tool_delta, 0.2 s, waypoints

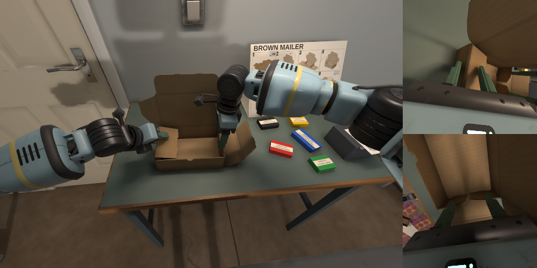R 65 425 387, -8 100 -1, -7 0 100, 69. L -145 430 383, 34 70 62, 88 -48 5, 40. Base. Head -6 47. Camera 505, 0 73 68, 100 0 0

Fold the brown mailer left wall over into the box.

R499498510500500500501 L491501512517499514499 B500500500
